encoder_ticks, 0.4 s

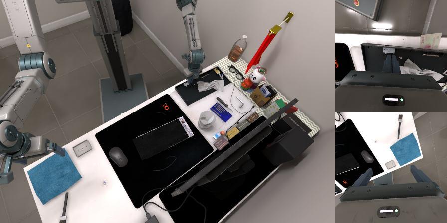R joints 48 0 68 0 -115 0, 725 -239 1084, 0 0 -100, 0 -100 0, 110. L joints -20 36 102 34 -79 26, 325 452 805, 0 0 -100, -32 95 0, 3. Torso joints 916. Camera 952 102 1720, -43 16 -89, 23 97 6
2595,2048,2816,2047,734,2048,110,1815,2460,3204,2435,1152,2341,3,916

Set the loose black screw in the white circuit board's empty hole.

2595,2048,2816,2047,734,2048,110,1815,2428,3187,2408,1164,2326,5,916
